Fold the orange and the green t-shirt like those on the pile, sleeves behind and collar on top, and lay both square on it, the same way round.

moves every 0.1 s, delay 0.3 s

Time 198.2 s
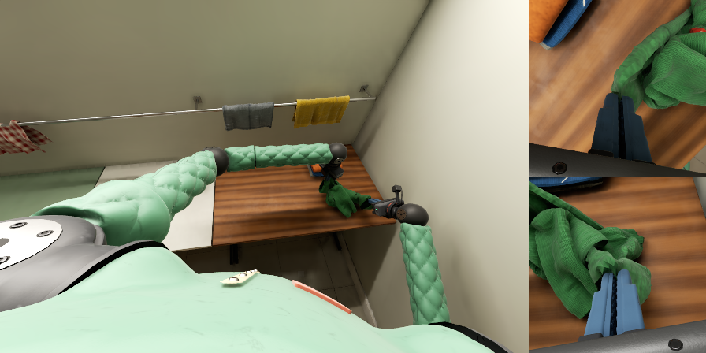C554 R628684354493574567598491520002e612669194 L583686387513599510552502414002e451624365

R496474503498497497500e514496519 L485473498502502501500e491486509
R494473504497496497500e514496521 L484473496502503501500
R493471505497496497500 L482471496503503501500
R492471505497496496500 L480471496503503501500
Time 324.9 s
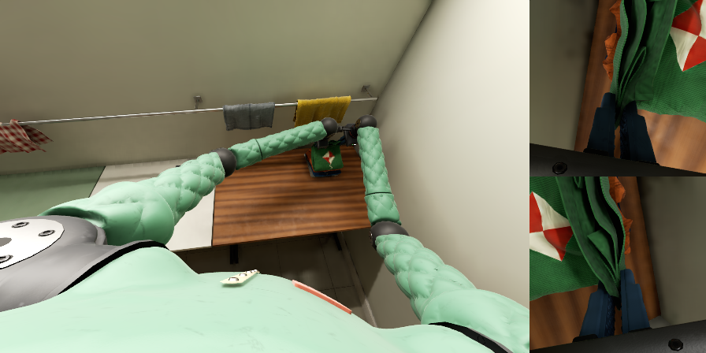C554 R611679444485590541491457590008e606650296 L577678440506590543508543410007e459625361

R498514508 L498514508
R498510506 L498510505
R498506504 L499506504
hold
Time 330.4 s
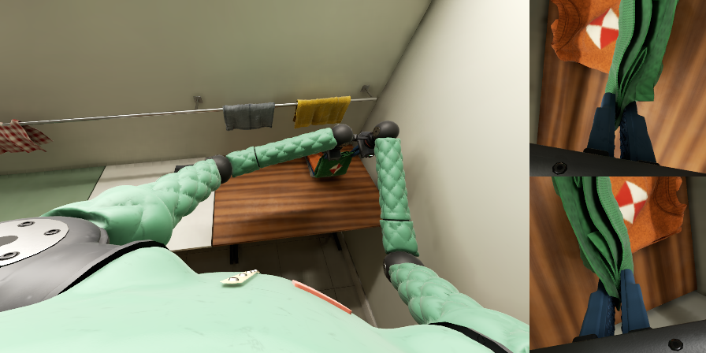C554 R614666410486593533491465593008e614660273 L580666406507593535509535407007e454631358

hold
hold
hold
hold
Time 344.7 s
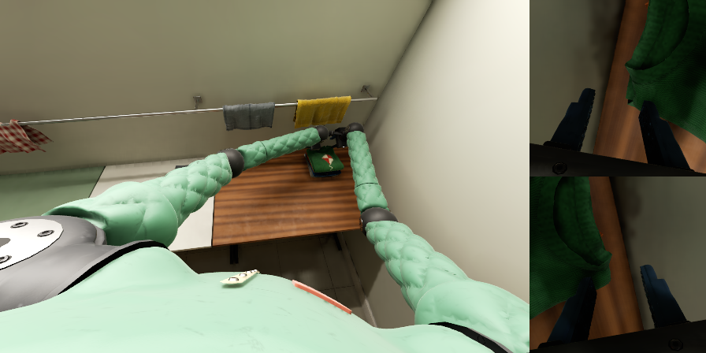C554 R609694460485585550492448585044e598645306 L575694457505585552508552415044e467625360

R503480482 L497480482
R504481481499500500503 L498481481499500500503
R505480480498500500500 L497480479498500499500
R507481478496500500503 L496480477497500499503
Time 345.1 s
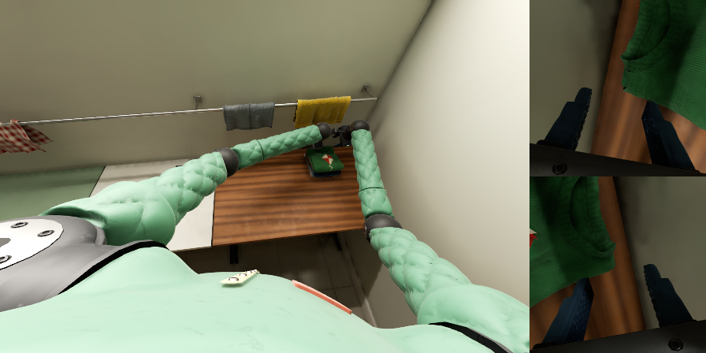C554 R611686454485586549492449586050e602648301 L575686450505586551508551414050e461625361

R508480476495500499500 L495481475495500500500
R509480475494500499503e508497500 L495481473494500500503
R509482476494500500500e507496501 L494482474494500499500
R508484478494500500500e508495502 L494484476494500499500
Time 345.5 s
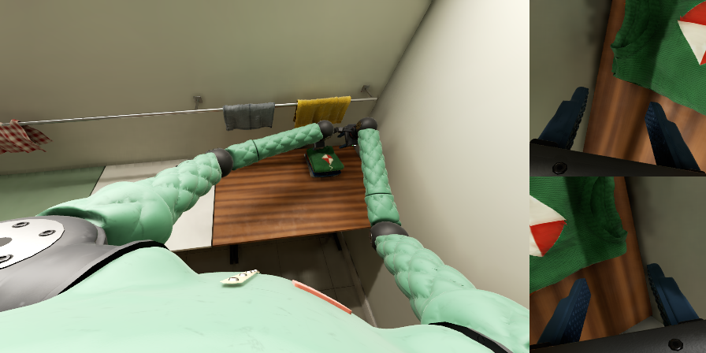C554 R614678445485588546492453588056e606651295 L574678441506587548509548413056e456626361

R506487483495499499500e507494504 L495487482495500500500
R503491489497499499500 L496492488496500500500
R501495494498500500500 L498495494
hold
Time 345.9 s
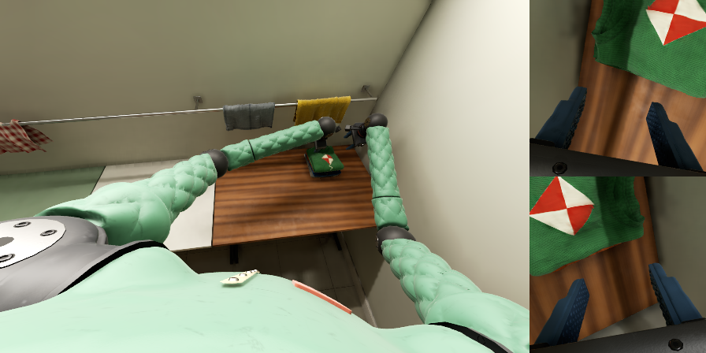C554 R618671436486591538492460591059e610651292 L572671431507591541509540409059e451627361

hold
hold
R496500498499500500500 L501501498499500499500
R492504496497499501500 L505505497497500498500
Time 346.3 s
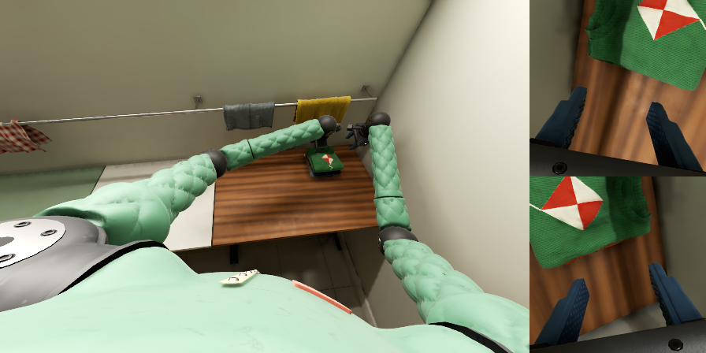C554 R619670434486592536491463592059e612651291 L572670429507592538509538408059e450627361

R487510494495499502500 L509510496495501496500
R484514492493499503500 L513514496494502495500
R481518491491499504500 L516518495492502494500e519503495
R481519491490498504500 L516520494492501494500e520504495
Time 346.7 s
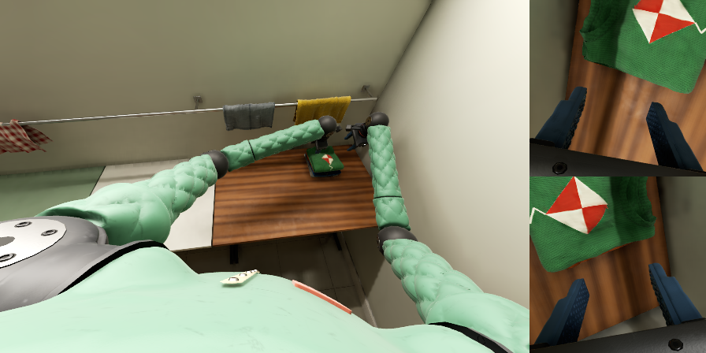C554 R617672433485593533491465593059e611651292 L573672429509593535509535407059e451627361

R482520492491498504500 L513521495492501494500
R484520493492499503500 L512521495493501494500
R488521494493500503500 L509520497494501495500
R490521495494500502500 L507521497495501496500
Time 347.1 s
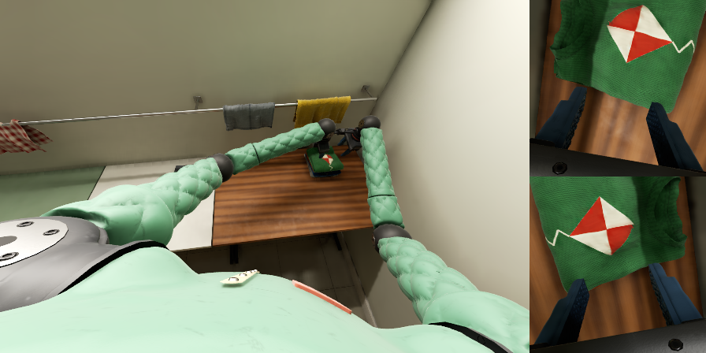C554 R609680430478596520490477597059e608651293 L580681427517596524510523403059e456630358

R492521496495499502500 L505521497495500497500
R494520497496499501500 L503520498497500498500
R497518498 L501518499
R498516499 L499516499
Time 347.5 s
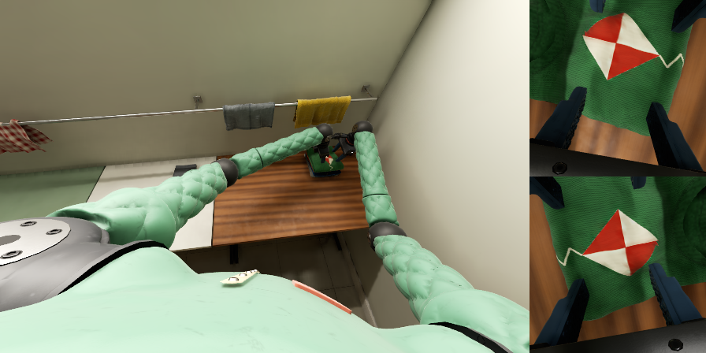C554 R604690428474596510491487599059e605651295 L585691426524596515509513401059e460633355

R499515499 L499514499
R499514499 L499514498
R499513499 L499513499
R499510499 L499511499
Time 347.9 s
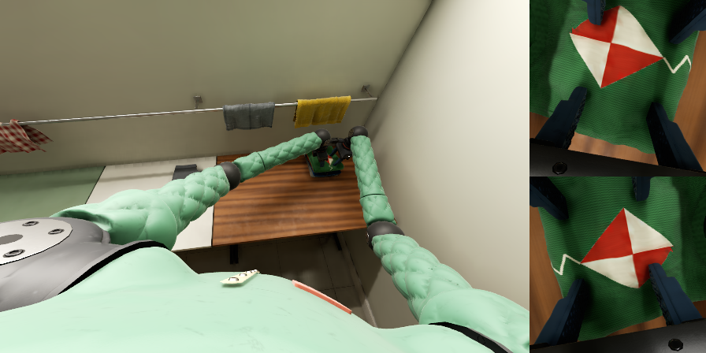C554 R603699427473596507490490599059e603651296 L585699425525596513510511401059e463635352

R499508499 L498508499
R499505500 L498506499
R498502500
L499500500
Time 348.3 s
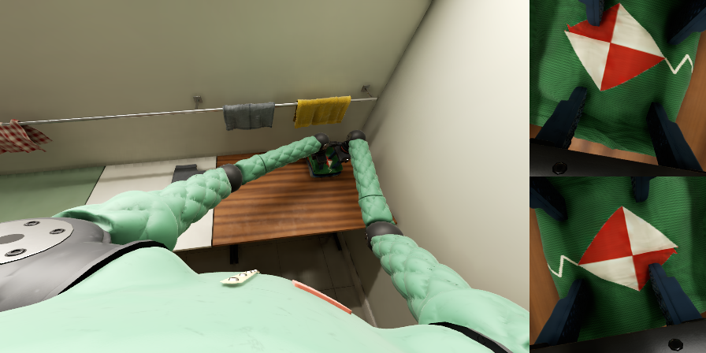C554 R604705427473596507490490599059e603652296 L585705425525596513509511401059e464637351

R499499499
hold
hold
hold
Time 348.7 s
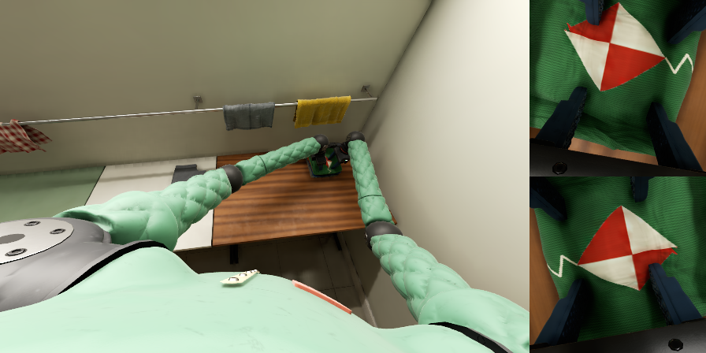C554 R604706427473596508490490599059e602652296 L585706426525596513510511401059e465637351

hold
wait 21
R499496499 L499496499
R499493499 L499493499
R499489499e495494510 L499489499
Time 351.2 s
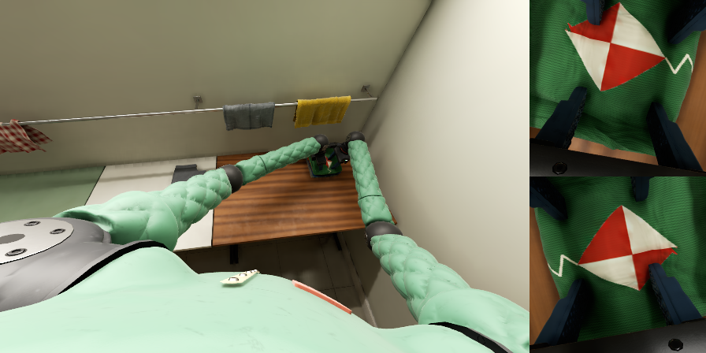C554 R604706427474596508490490599059e602652296 L585706426525596513510511401059e465637351

R499485499 L498485499
R498481499 L498482499
R499479499 L499480499
R499479499 L500479499
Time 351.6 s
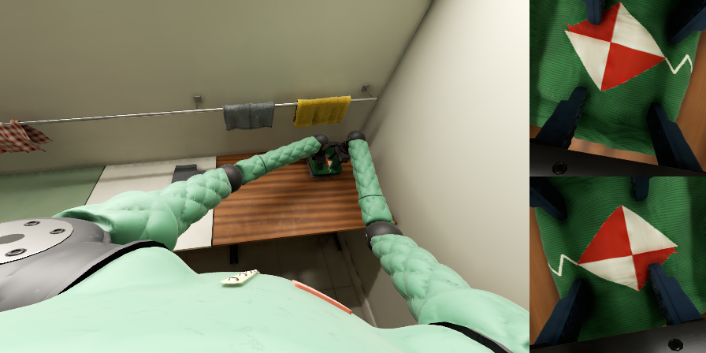C554 R604704427474596508490490599059e602652296 L585704425525596513509511401059e464637351

R500479499 L499479499
R502477500502500500500 L497477499501500501500
R505476502504501499500 L494476500503500502500e501489509
R508475503506501497500 L491475501505499504500
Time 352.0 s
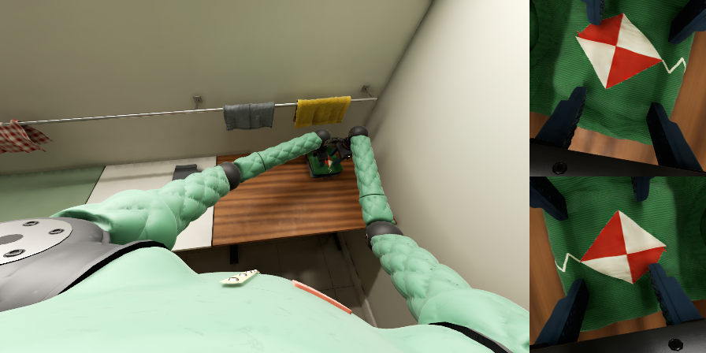C554 R604697427474596508490489599059e603651296 L585697425525596513510511401059e463635353

R510475504507500496500 L488475502506499505500
R511476505507500497500 L487477502507499505500
R512478505508501497500 L487478503507499505500
R514478506508502497500 L485478503507499505500
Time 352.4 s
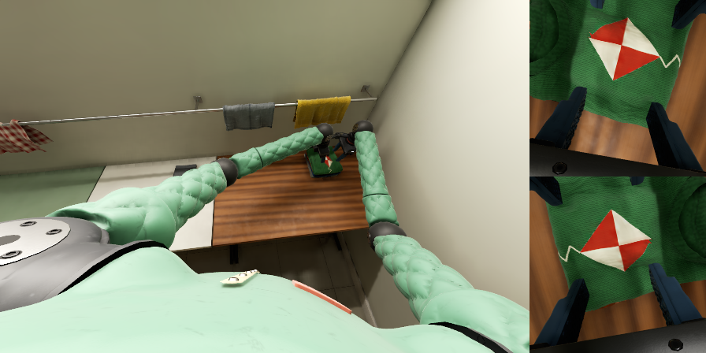C554 R606687428476596513491484598059e605651295 L583687426521596517510516402059e459632356

R515479506508501497500 L484478503507499505500
R514479506508501497500 L484480503507499505500
R512482505508501497500 L485482503506499504500
R509486504506501497500e500497505 L489486501505499503500
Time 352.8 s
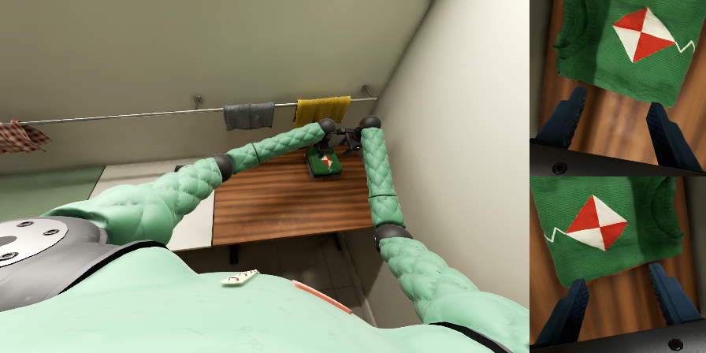C554 R612678431481595524491474596059e609651293 L578678427514595528510527404059e455629359

R506491503504501498500 L492490501504499502500
R502495501
hold
hold
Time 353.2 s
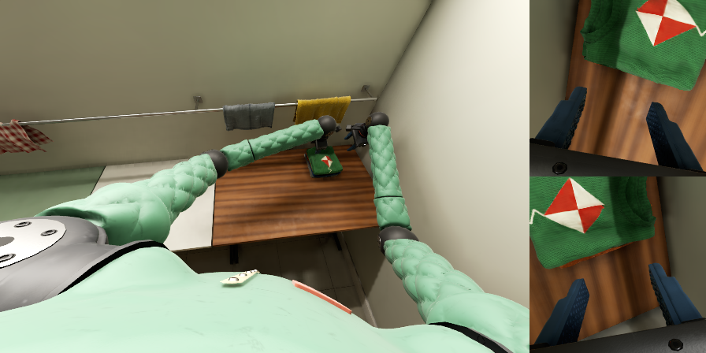C554 R618671433485593534491464593059e612651291 L572671429508593537509536407059e450627361

hold
R498498496 L496498496500501500500
R497499493500501500504 L492498493500501500504
R497499489 L487499488499501500500
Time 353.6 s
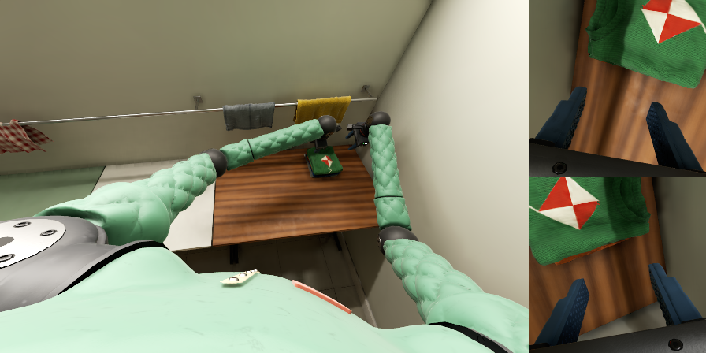C554 R619670434486592536491463592059e612651291 L572670429507592538509538408059e450627361

R496499485500501500507 L482499482499502500506
R495500480500502500500 L477499477499502500500
R494501475500503500503 L473500474498502500503e474505495
R494500473500503500500 L470500471498503500500
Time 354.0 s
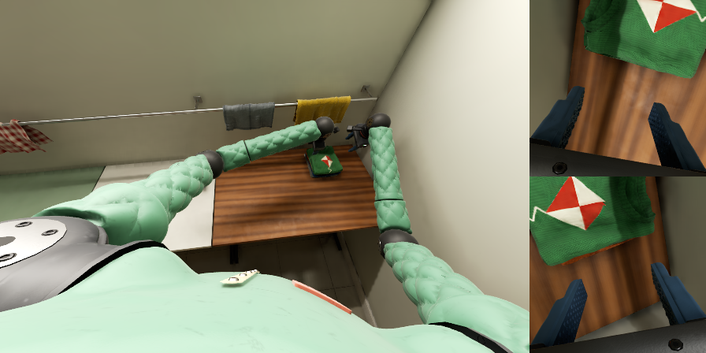C554 R618670430486592536492463592066e612652289 L568670426507592537508537407066e446628361

R494501470499503500504 L467500467498503500504
R493502468499503500500e496512481 L464501464498503500500
R493502467499504500504e495513480 L463500464498504500504
R493502466499504500500e496512478 L462502463497504500500
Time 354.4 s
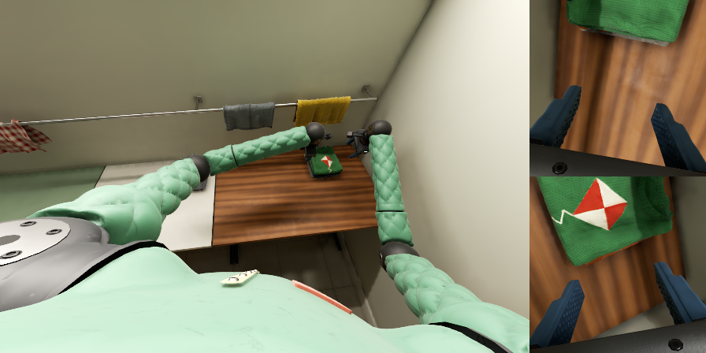C554 R616671420488592536496463593073e612657280 L556671414509593535504535406073e433630359

R493501466499504500504e497511477 L462501462497504500504
R493502466499503500500e497510477 L462501462497504500500
R493502467499503500504e496509478 L463501464497503500504
R493502468499503500500e496508478 L464501465498503500500
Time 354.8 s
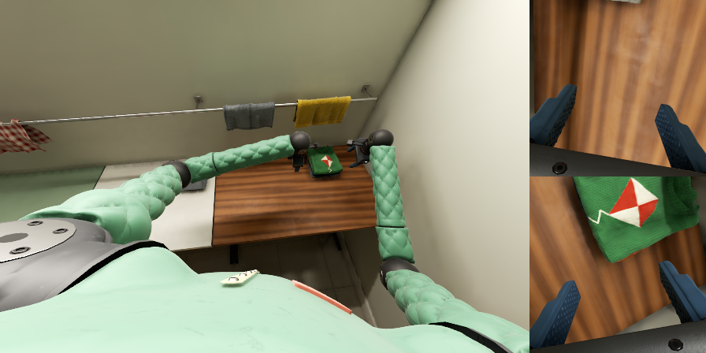C554 R614672406490593536501464593081e612664269 L540671399511594532499532405081e415634353

R493502469499503500500e496508479 L466501466498504500500
R495502472499503500500 L469501470498503501500
R496501476499503500504 L473500473498502501504
R496501479 L477500477498502500500
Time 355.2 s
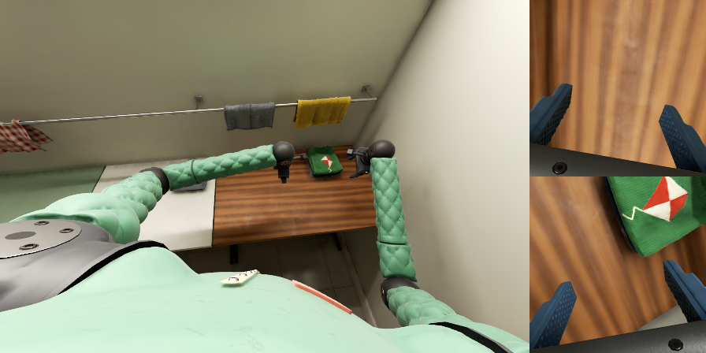C554 R611674392492593536506465593085e610668256 L524672384513595528494529405085e397634346

R497501482500502500500 L481500481498502500500
R498500487 L487500486
R499500492 L492499490500501500500
hold
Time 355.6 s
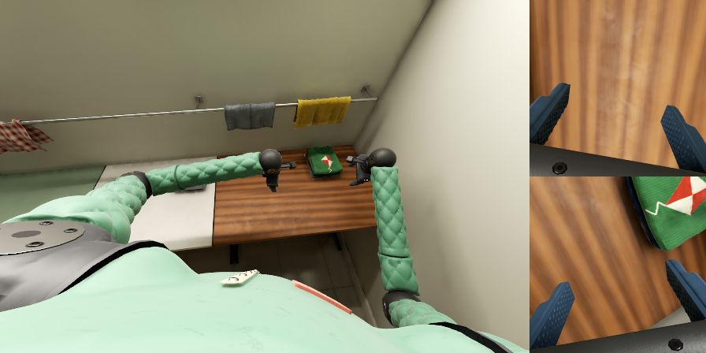C554 R609675383493593535509466593089e610671247 L513672374513596525490527404089e384632341

R500499498 L499499498
hold
hold
hold
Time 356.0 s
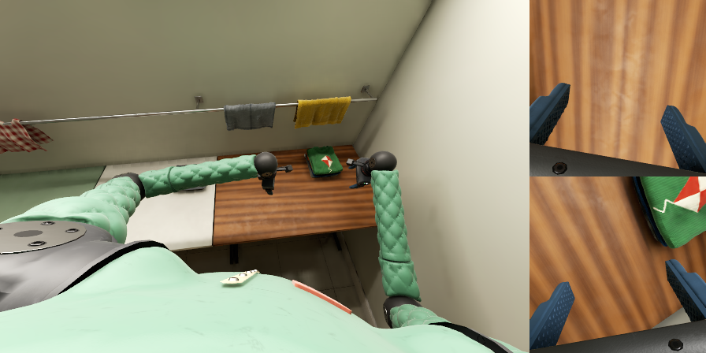C554 R609675380493593535510466593089e610672244 L510673371514596525489526404089e379631338

hold
R501499498 L501499499
hold
L501499499
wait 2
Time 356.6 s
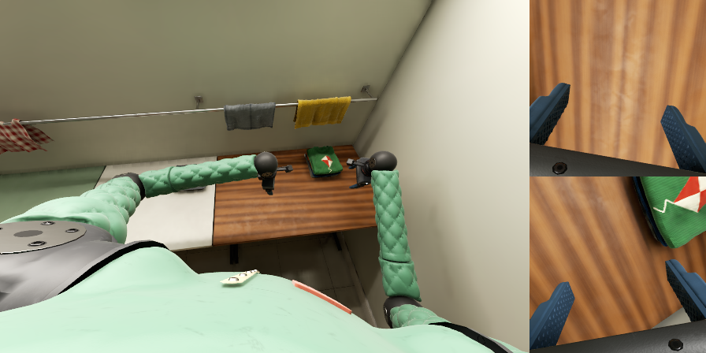C554 R609675380493593535510466593089e610672244 L511673370514596525489526404089e379631338

hold
hold
hold
hold
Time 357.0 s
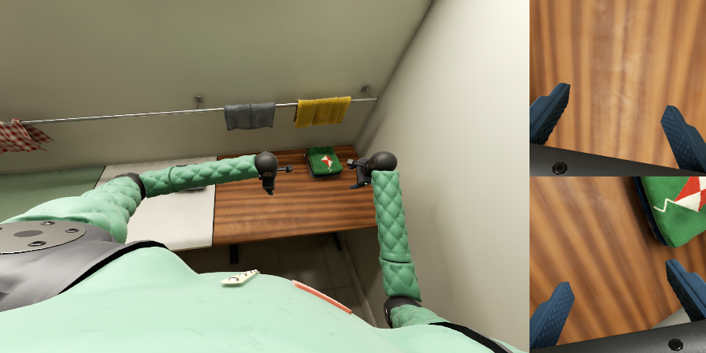C554 R609675380493593535510466593089e610672243 L511673370514596525489526404089e379632338

hold
hold
hold
hold
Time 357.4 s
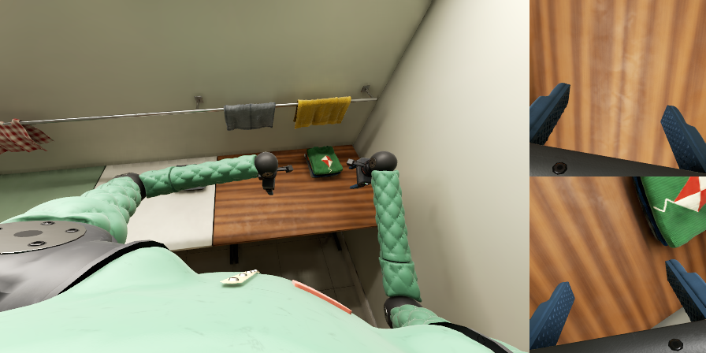C554 R609675380493593535510466593089e610672243 L511673370514596525489526404089e379632338

done
